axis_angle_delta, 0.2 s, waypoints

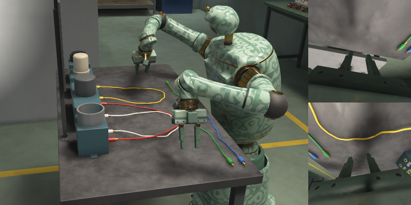R 488 -231 101, 3 -41 -91, 100 8 0, 40. L 476 500 96, 4 40 -92, -100 5 -2, 38. Base. Camera 873 1540 754, -23 -88 -41, -97 24 3

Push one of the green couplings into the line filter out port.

right position: -0.8 -0.1 -0.1; rotation: 0.00 0.01 -1.00 3.0
left position: -0.8 2.1 -0.1; rotation: 0.15 0.27 0.95 3.7
base: 0.0 0.0 0.0
